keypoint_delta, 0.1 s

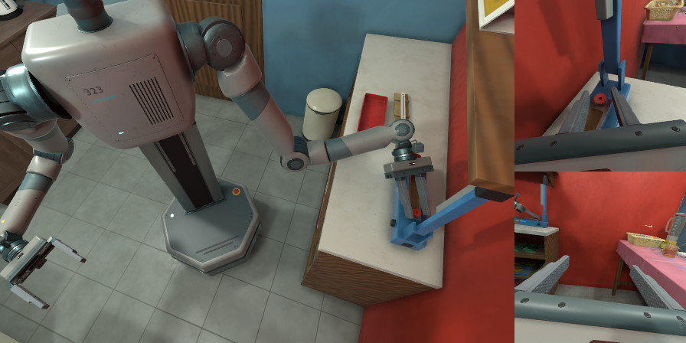R -618 764 125, 89 7 -44, -44 0 -90, 128. L 455 750 310, 15 48 -87, -99 0 -17, 44. Base. Camera 841, -5 84 54, 100 6 0

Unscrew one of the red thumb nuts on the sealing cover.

R500500500500500500500500500 L500500500540501507461500494 B500500500
